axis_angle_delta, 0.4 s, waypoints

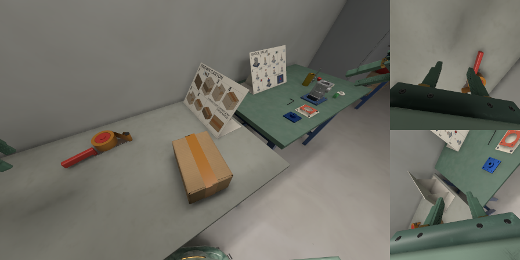R 559 -572 377, 69 27 -67, -15 -85 -50, 49. L 375 500 264, 0 0 -100, 82 57 0, 55. Base. Head -3 46. Camera 156 -4 571, 69 -4 -72, -5 -100 0

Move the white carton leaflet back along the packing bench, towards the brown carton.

right position: 0.0 0.0 0.0
left position: 0.0 0.0 0.0; rotation: -0.14 0.94 0.31 0.1
base: 0.1 -0.5 1.4
